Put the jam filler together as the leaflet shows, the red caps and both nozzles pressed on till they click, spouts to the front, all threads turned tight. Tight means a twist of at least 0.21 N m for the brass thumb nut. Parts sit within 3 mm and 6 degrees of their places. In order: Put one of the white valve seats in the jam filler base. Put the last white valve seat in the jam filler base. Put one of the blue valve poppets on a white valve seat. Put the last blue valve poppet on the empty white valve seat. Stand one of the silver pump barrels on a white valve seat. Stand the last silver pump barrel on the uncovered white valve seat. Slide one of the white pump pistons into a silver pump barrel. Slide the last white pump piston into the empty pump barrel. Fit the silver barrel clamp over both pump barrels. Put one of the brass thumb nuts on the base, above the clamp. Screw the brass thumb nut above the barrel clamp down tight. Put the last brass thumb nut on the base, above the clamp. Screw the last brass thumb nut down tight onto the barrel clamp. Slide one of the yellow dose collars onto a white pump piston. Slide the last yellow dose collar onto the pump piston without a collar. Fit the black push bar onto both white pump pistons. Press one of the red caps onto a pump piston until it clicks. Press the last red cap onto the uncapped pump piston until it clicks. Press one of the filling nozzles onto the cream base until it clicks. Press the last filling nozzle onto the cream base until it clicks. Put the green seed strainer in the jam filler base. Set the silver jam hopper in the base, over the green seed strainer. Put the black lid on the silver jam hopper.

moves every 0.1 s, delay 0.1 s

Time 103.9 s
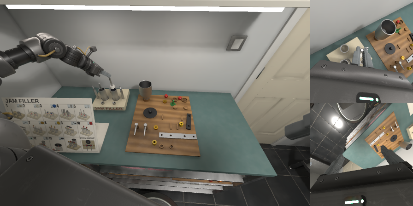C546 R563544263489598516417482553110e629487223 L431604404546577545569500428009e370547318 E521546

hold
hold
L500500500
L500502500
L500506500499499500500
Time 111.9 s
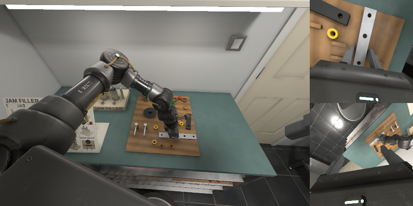C546 R563544264489598516417482553110e629487223 L533660334534594498494500400043e461559350 E521546

hold
hold
hold
L499490501
L496480503
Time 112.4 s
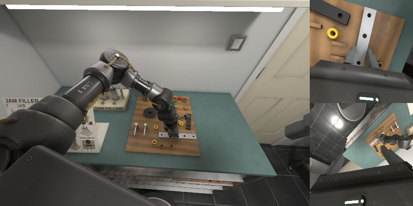C546 R563544264489598516417482553110e629487223 L533660333534594498494500400032e461559350 E521546

L487470509e483473503
L476467514e471471504
L465467521e460471503
L459471525e453475501
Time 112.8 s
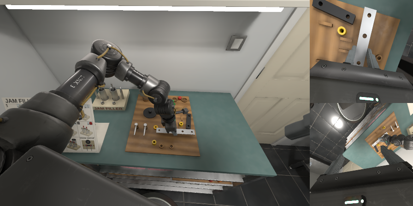C546 R563544264489598516417482553110e629487223 L528650337534594499495501400032e454550351 E521546

L456476527499499500500e451478498
L455477528
L454479529
L454480529
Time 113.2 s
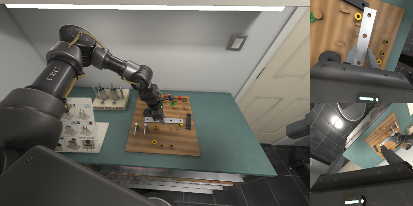C546 R563543264489598516417482553110e629486223 L508637349534594498495500400032e429538349 E521546

L453482529
L453483529e455498488
L453483530500499500500
L453483529
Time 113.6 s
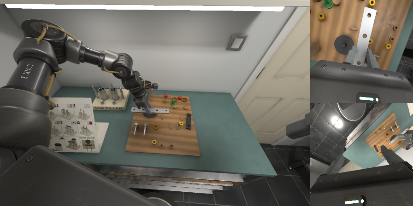C546 R563543264489598516417482553110e629486223 L491631360534594498495500400032e414536346 E521546

L453482529
L454482529e470500486
L454483529500499501500e475503488
L453483530e479497488
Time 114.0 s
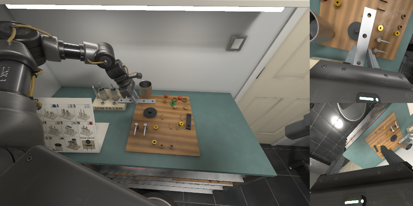C546 R563543264489598516417482553110e629487223 L470623373535594498496500400032e397536339 E521546

L454483529
L454483529
L454483530501499500500e492500495
L454484529
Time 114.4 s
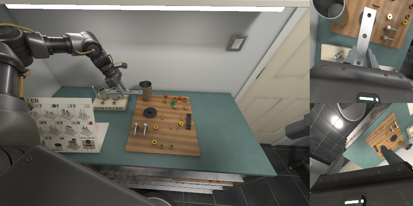C546 R563543264489598516417482553110e629487223 L453617383534594498497499400032e393534335 E521546

L453486529
L454488530
L457492528500499501500
L462496525
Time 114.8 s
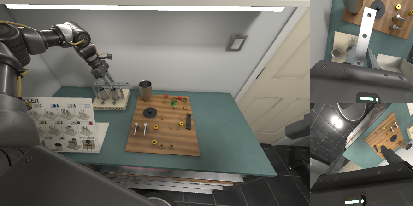C546 R563543264489598516417482553110e629486223 L433611395535594499497500400032e393533336 E521546

L472503519
L482508512
L492507505
L497502502
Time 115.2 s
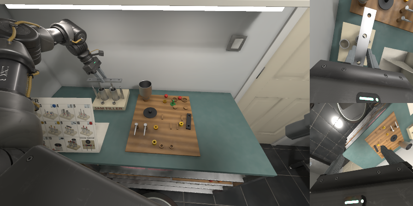C546 R563543263489598516417482553110e629486223 L421612403535594499498500400032e400534340 E521546

hold
hold
hold
L501503499
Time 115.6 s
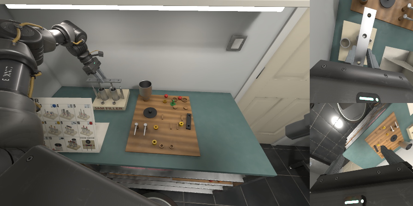C546 R563543264489598516417482553110e629486223 L420612404534594499498500400032e401535340 E521546

L500507499
L500511499
L500514499500500499500
L500517499
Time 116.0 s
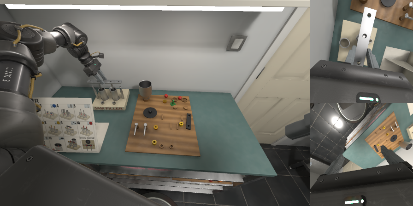C546 R563543264489598516417482553110e629486223 L420615404534594499498500400032e400536340 E521546

L500519499
L500519500
L500519500
L500517500
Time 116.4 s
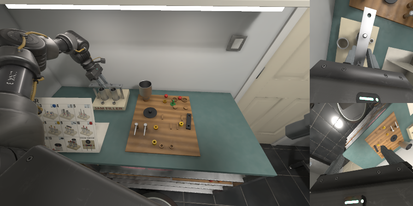C546 R563543264489598516417482553110e629486223 L420623403535594499498500400032e400541341 E521546

L500514500
L500508500
hold
L500500499
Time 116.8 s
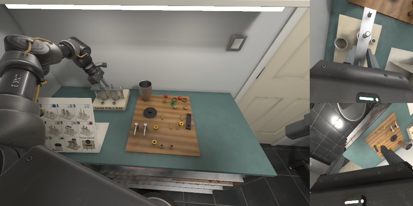C546 R563543264489598516417482553110e629486223 L420629404535594499498500400032e400545341 E521546

hold
hold
L500501500500500500510
L500501500500500500508
hold
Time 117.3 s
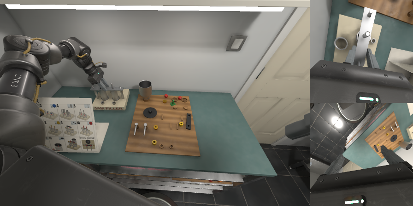C546 R563543264489598516417482553110e629487223 L420629404535594499498500400032e399545341 E521546

L500500500
L500494500
L500484500
L502473498
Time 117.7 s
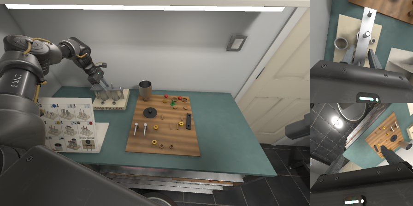C546 R563543264489598516417482553110e629486223 L420628403535594499498500400042e399544341 E521546

L506464496
L515465489500499500500
L528473480500497501500
L538484473500497500500
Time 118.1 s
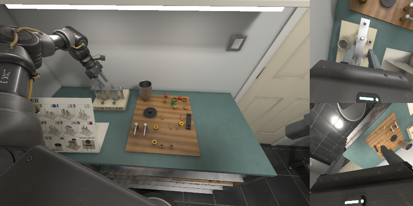C546 R563543264489598516417482553110e629486223 L424615401535594500499500400040e394535337 E521546

L544495469500497500500
L546507468499497500500
L546516469499496500500
L545523470
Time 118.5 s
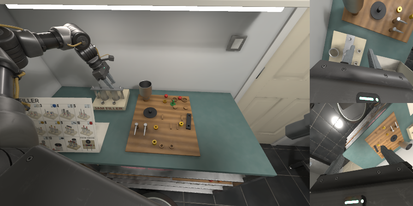C546 R563543264489598516417482553110e629487223 L440613390534594502503501400040e389536334 E521546

L543526470500497499500e503510504
L543526470500497499500
L543526469500496499500
L544527469500497500500
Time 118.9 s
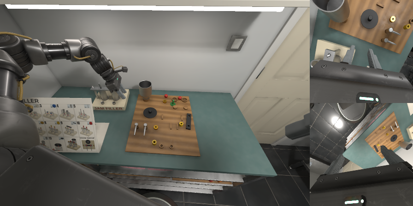C546 R563543264489598516417482553110e629486223 L458623378534594503508500400040e390540335 E521546

L543527471500497500500
L543527470499497500500
L542526471499497499500
L543527470500497499500e533515516
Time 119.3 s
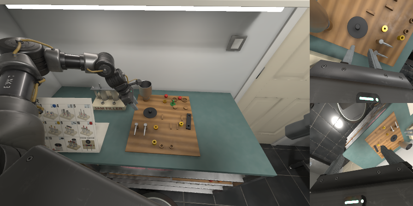C546 R563543264489598516417482553110e629486223 L475634366533594505513500401040e399546341 E521546

L543527470500497500500e540514517
Re500500500 L541525471500497500500e540516514
L538524474500497500500e539518512
L529523478500498500500e533517508
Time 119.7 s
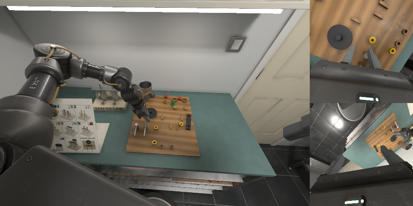C546 R563544264489598516417482553110e629487223 L493646354533594506517500401040e414553348 E521546

L521516485500498499500e524514504
L512511491
L505505496
hold
